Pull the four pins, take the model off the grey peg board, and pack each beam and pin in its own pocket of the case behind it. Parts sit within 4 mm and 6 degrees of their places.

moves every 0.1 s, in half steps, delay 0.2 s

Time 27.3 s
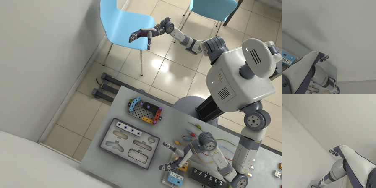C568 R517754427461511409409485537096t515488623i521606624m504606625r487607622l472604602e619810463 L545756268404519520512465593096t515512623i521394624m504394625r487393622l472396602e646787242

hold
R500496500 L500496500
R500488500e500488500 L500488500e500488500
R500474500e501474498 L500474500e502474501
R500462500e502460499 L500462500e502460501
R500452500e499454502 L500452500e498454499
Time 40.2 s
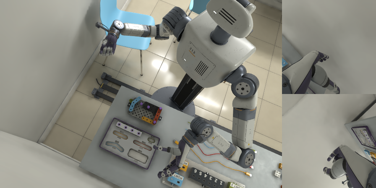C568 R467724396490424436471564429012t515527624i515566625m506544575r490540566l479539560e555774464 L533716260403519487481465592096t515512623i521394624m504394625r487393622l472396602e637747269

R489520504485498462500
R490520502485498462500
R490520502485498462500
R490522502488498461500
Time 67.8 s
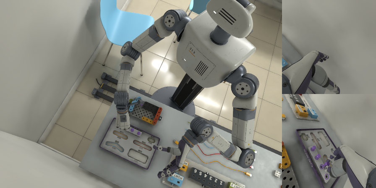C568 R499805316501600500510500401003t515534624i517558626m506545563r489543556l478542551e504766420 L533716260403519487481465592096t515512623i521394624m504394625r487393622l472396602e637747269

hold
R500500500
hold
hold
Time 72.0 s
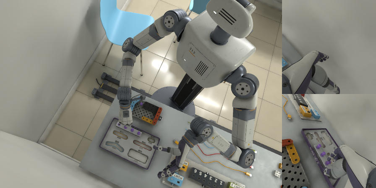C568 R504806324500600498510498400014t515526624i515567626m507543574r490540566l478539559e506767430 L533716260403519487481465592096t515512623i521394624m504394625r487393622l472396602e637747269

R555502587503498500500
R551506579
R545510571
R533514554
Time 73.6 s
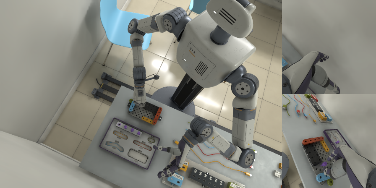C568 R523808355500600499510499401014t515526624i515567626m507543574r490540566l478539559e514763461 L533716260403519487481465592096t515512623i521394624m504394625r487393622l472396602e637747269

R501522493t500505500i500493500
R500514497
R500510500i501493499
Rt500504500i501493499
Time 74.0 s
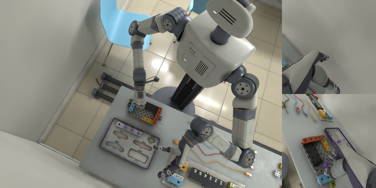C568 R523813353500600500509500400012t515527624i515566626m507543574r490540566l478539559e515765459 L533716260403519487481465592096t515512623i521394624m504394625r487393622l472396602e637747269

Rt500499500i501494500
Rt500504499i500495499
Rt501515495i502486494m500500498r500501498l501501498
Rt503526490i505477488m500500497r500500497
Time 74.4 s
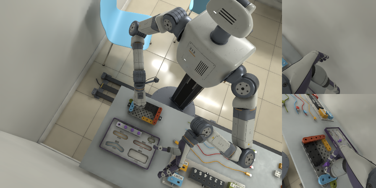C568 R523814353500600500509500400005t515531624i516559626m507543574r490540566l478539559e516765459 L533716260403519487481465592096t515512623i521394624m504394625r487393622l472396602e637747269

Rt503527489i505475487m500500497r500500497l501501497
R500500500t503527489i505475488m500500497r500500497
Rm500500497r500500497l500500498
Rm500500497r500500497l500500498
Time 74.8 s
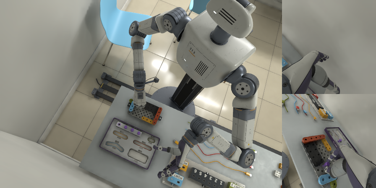C568 R523814353500600500509500400002t515533624i516557625m507543572r490540563l479540557e516765459 L533716260403519487481465592096t515512623i521394624m504394625r487393622l472396602e637747269

Rm500500497r500500497l500500498
R500498500
R500492500m500500497r500501497l500501498
R500486500
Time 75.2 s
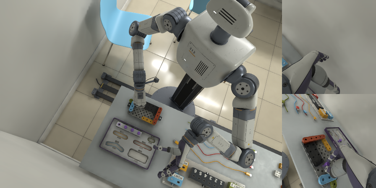C568 R523814353500600500509500400002t515533624i516557625m507544568r490540560l479540554e516765459 L533716260403519487481465592096t515512623i521394624m504394625r487393622l472396602e637747269

R500482500m500500497l500501498
R501474498
R501466498i505474487m500501498r500501499
R501456498
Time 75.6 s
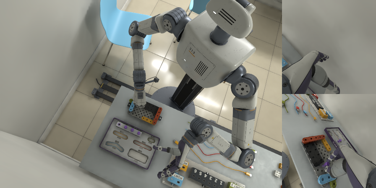C568 R523813353500600501510501400002t515533624i516557625m507544565r490541557l478541552e515765459 L532717260403519487481465592096t515512623i521394624m504394625r487393622l472396602e637747269

R500456500
R497468497r500502499
R485480487
R471494473
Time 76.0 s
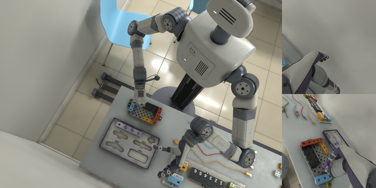C568 R523805353500600500509500400003t515533624i516557625m507545563r490542556l478541551e513764458 L533716260403519487481465592096t515512623i521394624m504394625r487393622l472396602e637747269

R453498456
R441496443
R427494431
R421498426
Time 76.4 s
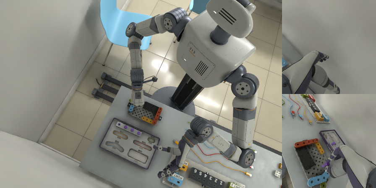C568 R519803349500600500509500400003t515533624i516557625m507545563r490543556l478541551e510764453 L533716260403519487481465592096t515512623i521394624m504394625r487393622l472396602e637747269

R420502424
R424504426
R432506435499500502500
R441508446
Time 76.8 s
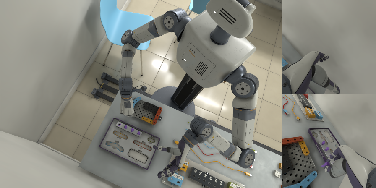C568 R502802333501600501510501400003t515533624i516557625m507545563r490543556l478541551e503764438 L533716260403519487481465592096t515512623i521394624m504394625r487393622l472396602e637747269

R459512461
R474512475
R489508488
hold
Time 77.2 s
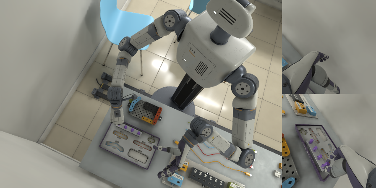C568 R490804322500600500510500400003t515533624i516557625m507545563r490543556l478541551e500763425 L533716260403519487481465592096t515512623i521394624m504394625r487393622l472396602e637747269

hold
Rt505526489
hold
hold
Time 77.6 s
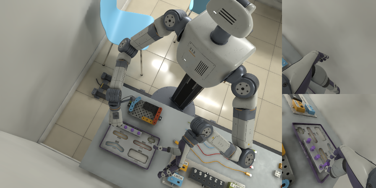C568 R488805320500600500510500400003t515533624i516557625m507545563r490543556l478541551e500763424 L533716260403519487481465592096t515512623i521394624m504394625r487393622l472396602e637747269

R499502502
R497504500501498498500
R497506500503498497500
R498508499503500497500
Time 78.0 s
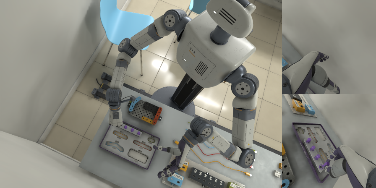C568 R488805320500600500510500400003t516533624i516557625m507545563r490543556l478541551e500763424 L533716260403519487481465592096t515512623i521394624m504394625r487393622l472396602e637747269

R500512500
R500512500
R500512500
R500512500
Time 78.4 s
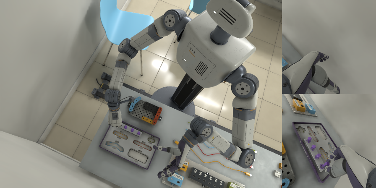C568 R488807320502600502510501401003t516533624i516557625m507545563r490543556l478541551e500763423 L533716260403519487481465592096t515512623i521394624m504394625r487393622l472396602e637747269

R500512500
R500512500
R500512500
R500512500
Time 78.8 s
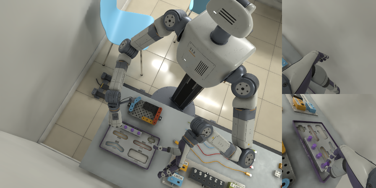C568 R488810320502600502510501401003t516533624i516557625m507545563r490543556l478541551e501763423 L533716260403519487481465592096t515512623i521394624m504394625r487393622l472396602e637747269

R499512502
R500512500
R500510500t502515495i502485494
Rt500501500i500499500
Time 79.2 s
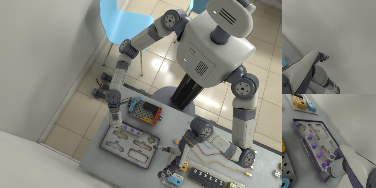C568 R488812320502600502510501401003t516533624i516557625m507545563r490543556l478541551e501764423 L533716260403519487481465592096t515512623i521394624m504394625r487393622l472396602e637747269

Rt500498500i500502500
Rt500496500i500504500
Rt500494500i500507500m500500502r500499502l500500501
Ri499507500m500498504r500498504
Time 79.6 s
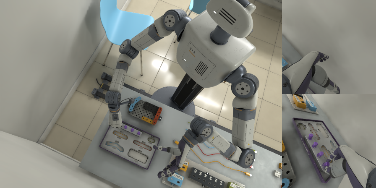C568 R488813320502600502510501401006t516531624i516560625m507545563r490543556l478541551e502764423 L533716260403519487481465592096t515512623i521394624m504394625r487393622l472396602e637747269

Rt499498500i499504500m500499507r500496505l501498505
Rm500500504r500498506l500499503
Rm500500503l501498504
Rm499500502r500501503l501498503
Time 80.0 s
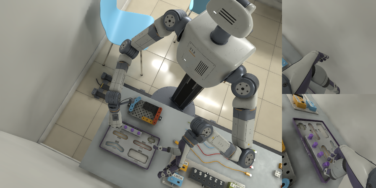C568 R488813320502600502510501401013t515526624i515567625m507543567r490541559l478541553e502764423 L533716260403519487481465592096t515512623i521394624m504394625r487393622l472396602e637747269

Rr500500502l501499503
Rm500500502r500500502
Rm500500502
Rm500500502l500500501
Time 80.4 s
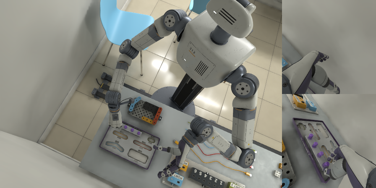C568 R488813320502600502510501401013t515527624i515567625m506543571r490540565l479538558e502764423 L533716260403519487481465592096t515512623i521394624m504394625r487393622l472396602e637747269

Rm500500502
Rm500500502r500500501
hold
hold
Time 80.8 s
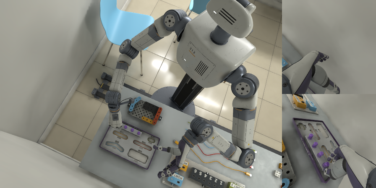C568 R488813320502600502510501401013t515527624i515567625m506543573r490540566l479539559e502764423 L533716260403519487481465592096t515512623i521394624m504394625r487393622l472396602e637747269

R502486501500498500500
R503474505500496497500
R507468516499490494500
R514472527499482492500t500494500i500507500
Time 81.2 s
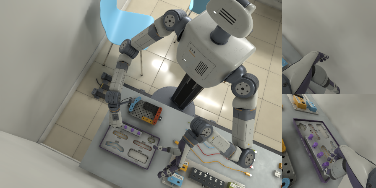C568 R488812321502600502511501401013t515527624i515567625m506543574r490540566l479539559e502764423 L533716260403519487481465592096t515512623i521394624m504394625r487393622l472396602e637747269

R521476541499474489500t500482500i500518500
R526482550502468486500
R529488556504464483500
R531492557503464481500
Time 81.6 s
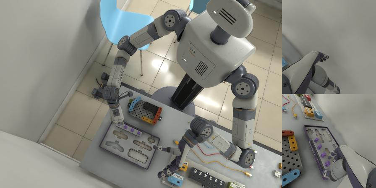C568 R492806327508600502525500403030t515516624i515579626m506543574r490540566l479539559e499762427 L533716260403519487481465592096t515512623i521394624m504394625r487393622l472396602e637747269

R531496557504464483500
R534500557507462482500
R532504555507462482500
R531508554508464484500
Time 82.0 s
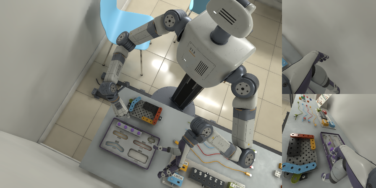C568 R499804339518598508549498413040t515509624i515584625m506543574r490540566l479539559e497760433 L533716260403519487481465592096t515512623i521394624m504394625r487393622l472396602e637747269

R531512557510464485500
R531514554510464485500
R529520550510466485500
R525524542509472489500
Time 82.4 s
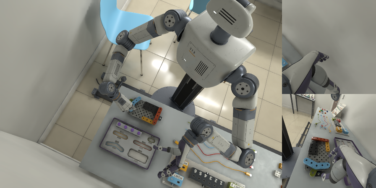C568 R505806349525595517567496426040t515508624i515584625m506543574r490540566l479539559e497759434 L533716260403519487481465592096t515512623i521394624m504394625r487393622l472396602e637747269

R518528528506480492500
R512528517505486497500
R506520508
hold
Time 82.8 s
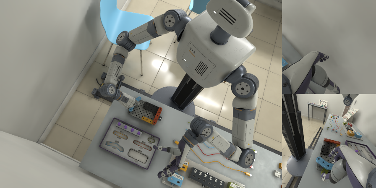C568 R510811359528592529581493442040t515508624i515584625m506543574r490540566l479539559e497759433 L533716260403519487481465592096t515512623i521394624m504394625r487393622l472396602e637747269

hold
hold
hold
hold
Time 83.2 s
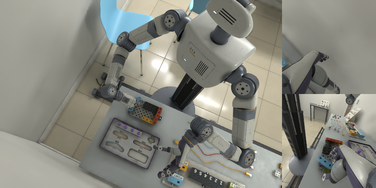C568 R511813360527591530582494443040t515508624i515584625m506543574r490540566l479539559e498760433 L533716260403519487481465592096t515512623i521394624m504394625r487393622l472396602e637747269

R500512500
R502524501
R502530501501502498500
R500528500
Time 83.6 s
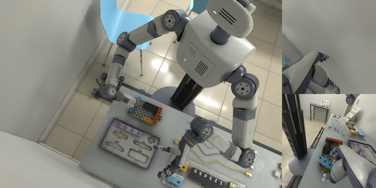C568 R510813360527591530582494443040t515508624i515584625m506543574r490540566l479539559e498760433 L533716260403519487481465592096t515512623i521394624m504394625r487393622l472396602e637747269

R500522500
R501516498
R504508495
R505502491
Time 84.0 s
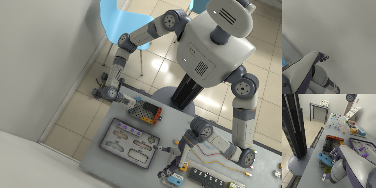C568 R511819360528591530581494442040t515508624i515584625m506543574r490540566l479539559e499762432 L533716260403519487481465592096t515512623i521394624m504394625r487393622l472396602e637747269

R506500489
R506500492
R504500495
R503498497
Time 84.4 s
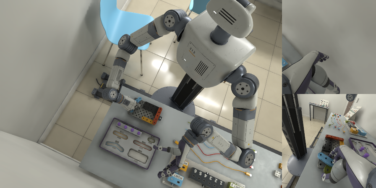C568 R512820358528591530581494442040t515508624i515584625m506543574r490540566l479539559e500762430 L533716260403519487481465592096t515512623i521394624m504394625r487393622l472396602e637747269

R501490498
R500482500501500498500t500508501i500494500
R494476495514500493500t500514500i500488500
R491472490527498489500t500508500i500492500
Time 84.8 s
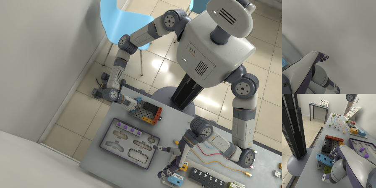C568 R512819358528591530581494442040t515509624i515584625m506543574r490540566l479539559e500762430 L533716260403519487481465592096t515512623i521394624m504394625r487393622l472396602e637747269

R488472483534498487500t501507499i501494499m500500499r500500499
R488478480533498486500t500501500i500497500m500501500r499500500
R492488485522500489500t500502500
Rt500505499i500494499r500500499
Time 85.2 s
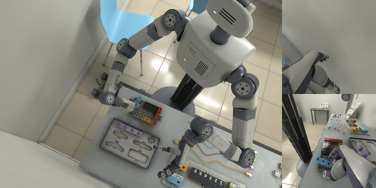C568 R511813356535582546582498442023t515520624i516573625m506543574r490540566l479539559e498761422 L533716260403519487481465592096t515512623i521394624m504394625r487393622l472396602e637747269

Rt502517497i502483496m500500497r500500497l500501498
Rt500504500i500495500m500499500r501500500l500501500
Rt500495501i499506501m500500501r500500501l500500501
R500500500t499491502
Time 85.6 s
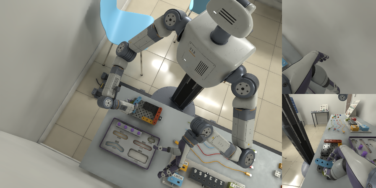C568 R510812355537577552582499442008t516530623i517562623m506544572r490540564l479539558e497760415 L533716260403519487481465592096t515512623i521394624m504394625r487393622l472396602e637747269

Ri499506501
hold
hold
R507506498502488501500
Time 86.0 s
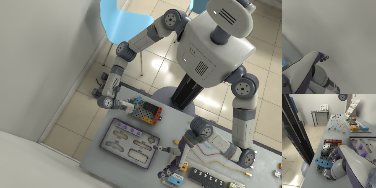C568 R510812355537577551582499442020t515522624i515572625m506544574r490540566l478539560e497760416 L533716260403519487481465592096t515512623i521394624m504394625r487393622l472396602e637747269

R512512495502478501500
R515516492502476501500
R512518495502480501500
R508516496500486500500
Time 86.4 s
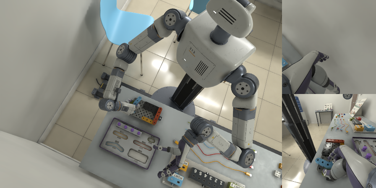C568 R511813355533577555586500448021t515522625i515572626m506544574r490540566l478539560e498760412 L533716261403519487481465592096t515512623i521394624m504394625r487393622l472396602e637747269

R503512500500492500500t500506500i500494500
R500508500
R500506500500498500500t500506500i500494500
Rt500501500i500498500
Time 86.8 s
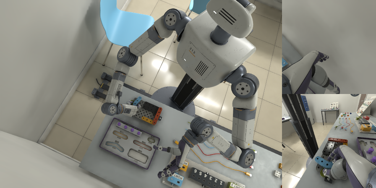C568 R513816354527577558591500458017t515525625i515569626m506544574r490540566l478539560e499760407 L533716260403519487481465592096t515512623i521394624m504394625r487393622l472396602e637747269

Rt500505499i500494499m500500499r500500499l500500499
Rt500509497i501490497m500500497r500500497l501500497
Rt501512497i502488497
Ri502489497m500500497r500500497l501501497
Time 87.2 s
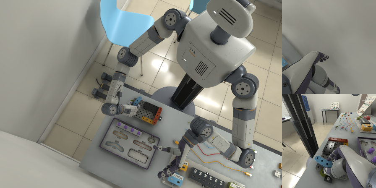C568 R513817354526577558591500459012t515528625i515566626m506544574r490540566l478539560e500760407 L533716260403519487481465592096t515512623i521394624m504394625r487393622l472396602e637747269

Ri502489497m500500497r500500497l501501497
Rt501511497m500500497
R500492500m500500497r500500497l500500498
R498478496500502500500
